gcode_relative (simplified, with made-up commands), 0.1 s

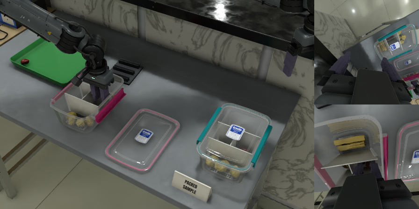R 125 -71 865, 0 1 -100, 75 66 1, 25. L 446 458 1100, 0 0 -100, 0 -100 0, 94. Base. Camera 1132 -232 1778, -68 25 -69, 34 94 1

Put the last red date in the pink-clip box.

T1 G91 G1 X-6.0 Y-3.2 Z20.4 A-0.4 B0.2 C-1.0 S25.2
